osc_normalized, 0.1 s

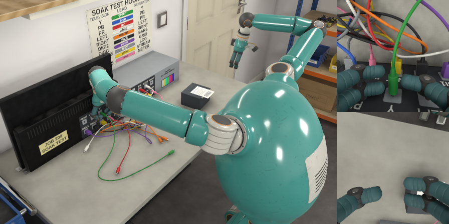R 345 -400 1052, 10 2 -99, -25 97 -1, 26, tips 0 -22 130, 12 21 131, -12 21 130. L 656 195 930, 12 -12 -99, 3 99 -12, 19, tips 0 18 130, 12 -18 131, -12 -18 130. Base. Camera -318 931 1785, 52 -63 -57, -77 -64 1

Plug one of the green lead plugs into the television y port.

[0.000, 0.000, 0.000, 0.000, 0.000, 0.000, 0.58, 0.000, 0.000, 0.000, 0.000, 0.000, 0.000, 0.000, 0.000, 0.000, -0.006, 0.008, -0.005, 0.054, -0.017, 0.013, 0.70, 0.000, 0.000, 0.000, 0.000, 0.000, 0.000, 0.000, 0.000, 0.000, 0.000, 0.000, 0.000]
